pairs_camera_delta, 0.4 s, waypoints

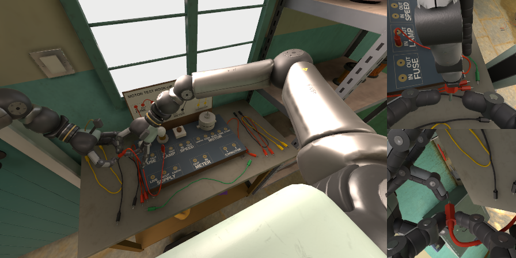R -241 79 535, -69 70 18, 69 56 45, 5, tips 0 -13 144, 23 83 143, 0 9 146, -23 78 145. L -267 99 543, 70 53 47, 10 58 -81, 22, tips 0 21 129, 23 -103 129, 0 -19 131, -23 -100 131. Base. Head -24 49. Camera 666, 0 -65 -76

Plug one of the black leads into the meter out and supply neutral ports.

R: position x=+30 y=-73 z=-7 rotation rx=+4.9 ry=+11.2 rz=-11.3 grip=-5 thumb thumb_x=+0 thumb_y=+28 thumb_z=-16 index index_x=+0 index_y=+0 index_z=+0 middle middle_x=+0 middle_y=-40 middle_z=-29 ring ring_x=+0 ring_y=+0 ring_z=+0 | L: position x=-32 y=+14 z=-10 rotation rx=+11.0 ry=+4.9 rz=+10.9 grip=-1 thumb thumb_x=+0 thumb_y=+0 thumb_z=+0 index index_x=+0 index_y=+0 index_z=+0 middle middle_x=+0 middle_y=+0 middle_z=+0 ring ring_x=+0 ring_y=-3 ring_z=-3 | base forward=+0 left=+0 turn_left=+0.0
